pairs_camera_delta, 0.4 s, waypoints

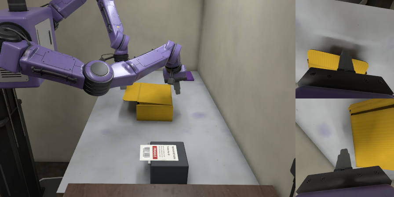R 136 -36 1104, 21 70 68, -98 14 16, 0. L -116 -56 1156, 4 94 33, 3 -33 94, 0. Base. Camera 548, 1 -90 -43

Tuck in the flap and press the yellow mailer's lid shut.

R: position x=-10 y=+1 z=+75 rotation rx=+0.5 ry=-2.3 rz=-3.3 grip=+1 | L: position x=+0 y=+0 z=+0 grip=+1 | base forward=+0 left=+0 turn_left=+0.0
